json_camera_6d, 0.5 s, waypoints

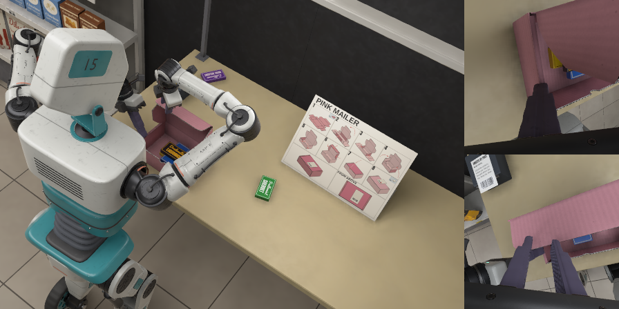R -227 -169 1869, -15 32 94, 38 89 -24, 30. L -334 -78 2017, 29 80 53, 75 16 -64, 0. Base. Camera 1635, 11 -62 -77
{"right": {"position": [-0.227, -0.169, 1.869], "rotation": [0.912, -0.322, 0.254, 0.382, 0.893, -0.240], "gripper": 0.030}, "left": {"position": [-0.334, -0.078, 2.017], "rotation": [0.596, -0.583, 0.552, 0.750, 0.156, -0.643], "gripper": 0.000}, "base": [0.000, 0.000, 0.000]}

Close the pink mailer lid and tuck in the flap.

{"right": {"position": [-0.271, -0.084, 1.901], "rotation": [0.911, -0.324, 0.255, 0.384, 0.892, -0.239], "gripper": 0.030}, "left": {"position": [-0.336, -0.072, 2.027], "rotation": [0.594, -0.585, 0.552, 0.756, 0.171, -0.632], "gripper": 0.000}, "base": [0.000, 0.000, 0.000]}
